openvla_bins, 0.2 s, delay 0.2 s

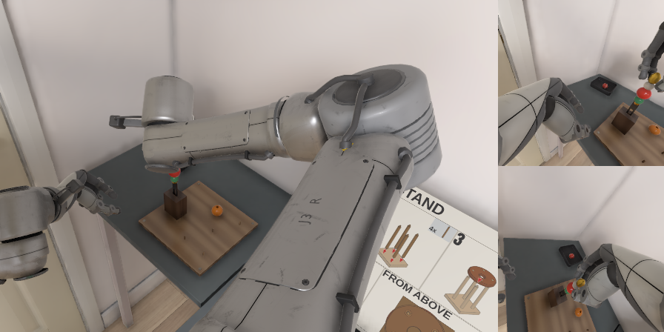R -160 -16 824, -9 75 66, -1 -66 75, 22, tips 15 31 134, 26 70 136, 7 70 135, -11 44 70. L -292 77 842, 53 41 74, 40 64 -65, 15, tips 15 -29 134, 16 -73 136, 7 -47 80, -11 -43 71. Base. Camera 737, 10 -74 -67

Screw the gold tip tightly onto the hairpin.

129 127 129 132 97 100 55 128 128 128 128 128 128 128 128 128 128 128 128 128 128 128 128 128 128 38 128 128 128 128 128 128 128 128 128 128 128 128 128 128 128
